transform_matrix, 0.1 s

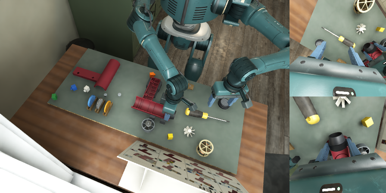R 541 77 56, 0 -1 -100, 100 0 0, 56. L 481 259 156, 0 0 -100, 42 -91 0, 72. Base. Camera 973 99 839, -51 -16 -85, -36 93 3
right matrix: -0.001 1.000 -0.004 0.541 1.000 0.001 -0.006 0.077 -0.006 -0.004 -1.000 0.056; gripper: 0.056
left matrix: 0.907 0.422 0.002 0.481 0.422 -0.907 0.003 0.259 0.003 -0.002 -1.000 0.156; gripper: 0.072
base: 0.000 0.000 0.000

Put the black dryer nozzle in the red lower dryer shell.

right matrix: -0.001 1.000 -0.006 0.541 1.000 0.001 -0.006 0.077 -0.006 -0.006 -1.000 0.056; gripper: 0.068
